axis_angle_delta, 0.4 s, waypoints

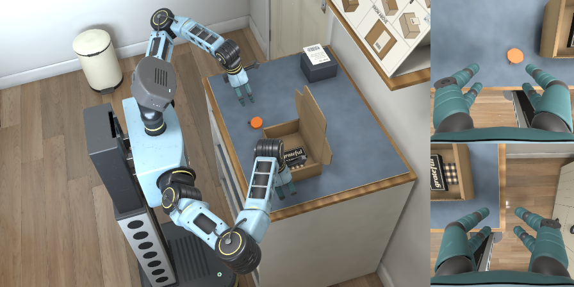R 393 -223 162, 21 0 -98, 0 -100 0, 40, tips 18 -28 131, 19 28 131, -19 28 131, -19 -28 131. L 398 219 159, 22 0 -98, -3 -100 -1, 74, tips 18 45 131, 19 -45 131, -19 -44 131, -19 44 131. Base. Camera 93 -966 1422, 9 61 -78, 96 -26 -10

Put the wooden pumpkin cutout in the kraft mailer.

right position: 0.0 0.0 0.0; thumb: 0.0 0.0 0.0; index: 0.0 0.0 0.0; middle: 0.0 0.0 0.1; ring: 0.0 -0.1 0.0
left position: 4.3 -4.7 -7.9; rotation: -0.11 -0.36 -0.93 30.7; gripper: 8.1; thumb: 0.0 0.3 0.0; index: 0.0 -0.4 -0.1; middle: 0.0 -0.4 0.0; ring: 0.0 0.4 0.0
base: 0.0 0.0 0.0
